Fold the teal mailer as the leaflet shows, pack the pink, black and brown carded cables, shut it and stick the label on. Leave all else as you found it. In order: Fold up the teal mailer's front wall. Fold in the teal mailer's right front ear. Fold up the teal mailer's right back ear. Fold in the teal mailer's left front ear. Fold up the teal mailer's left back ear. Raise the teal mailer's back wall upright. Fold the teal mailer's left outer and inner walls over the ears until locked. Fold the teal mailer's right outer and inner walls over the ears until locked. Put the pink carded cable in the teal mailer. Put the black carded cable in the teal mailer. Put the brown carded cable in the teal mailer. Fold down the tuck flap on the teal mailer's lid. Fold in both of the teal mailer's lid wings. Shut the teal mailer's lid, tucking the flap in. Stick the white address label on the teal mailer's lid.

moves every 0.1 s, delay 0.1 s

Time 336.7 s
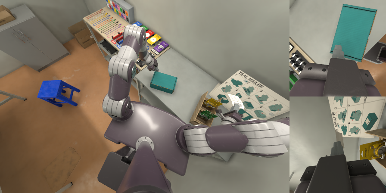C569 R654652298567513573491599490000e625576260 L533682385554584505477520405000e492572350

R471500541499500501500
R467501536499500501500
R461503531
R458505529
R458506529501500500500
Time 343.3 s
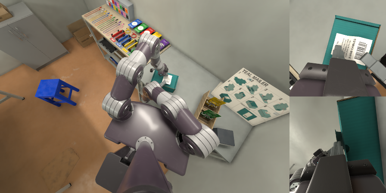C569 R551686358574500567500600499005e515619306 L555689376554584505478519404000e508578345

R498498496500499501500
R496498494499497501500
R493498491498495502500
R491498487497494503500 L501499499
R491497487497493503500 L500492498
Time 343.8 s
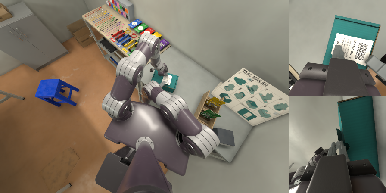C569 R548685355569504572497600496013e512614304 L555689377553584505478519404000e508579345

R494496487496493504500 L499486494
R509493487493493506500 L495488482
R526489486490493507500 L491494472
R535488485488493508500 L494503478
R536488486488493509500 L498509489
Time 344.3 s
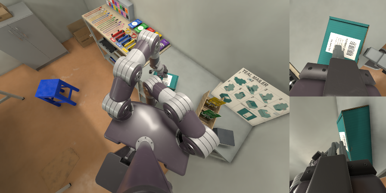C569 R555681348557524579487597480013e518599307 L552686369554584505478520404000e508573342

R529491489490495507500 L500511496
R520493491493497505500 L500509499
R510496494496498502500
L499499498
R500499499 L498492497
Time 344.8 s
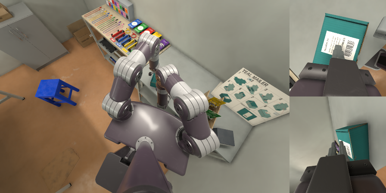C569 R564679344549538579481593468013e528589311 L552689368553584505478520404000e507576342

L498485494
L495487482
L491495472
L493503478
L497509489
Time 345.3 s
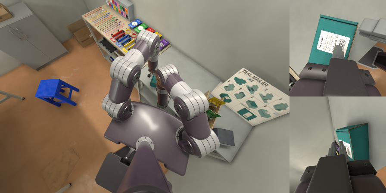C569 R564678344549537579481593468013e529589311 L549686360554584505478520404000e507571338

L499511496
L500510499
L500506499
L500499498
L500490498
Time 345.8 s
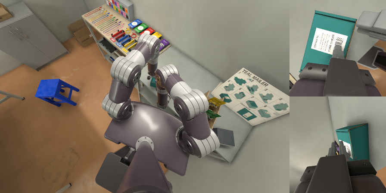C569 R564679344549537579481593468013e529589311 L549690359553584505478520404000e507574338

L500482499
L500486499
hold
hold
hold
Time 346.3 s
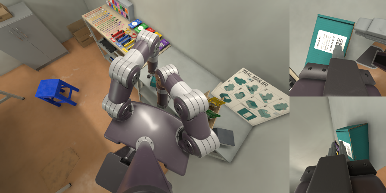C569 R564679344549537579481593468013e529589311 L549685359553584505478520404000e506570338

hold
hold
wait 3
R506496497500500500540 L497489500500500500540
R514493494500500500540 L492479502500500500540
R523490492501500500540 L480473506500500500540
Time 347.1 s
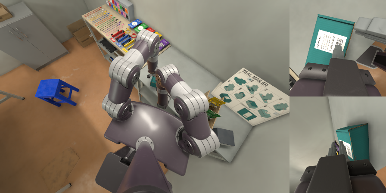C569 R566678343549538579481593468031e531588311 L548682359554584505478520404021e505566337

R529487491501500500540 L468472509500500500540
R531485490500500500539 L461475512500500500540
R531486490 L460479513500500500519
R525489492 L466484510
R518492494 L475488507500500501500
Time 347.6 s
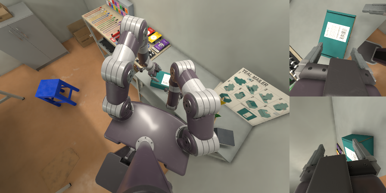C569 R581671339549538579481593467094e550583314 L530669365554584505478520404094e489555338

R510495496 L486494503
hold
hold
hold
hold
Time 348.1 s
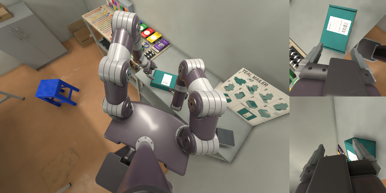C569 R584670338549538579481593468094e553583314 L525667367553584505478520404094e487554338

hold
hold
hold
hold
hold
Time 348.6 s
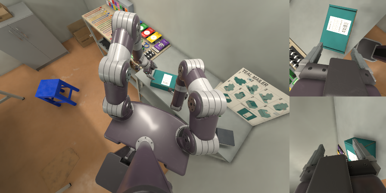C569 R584670338549538579481593468094e553583314 L525667367553584505478520404094e487554338

done
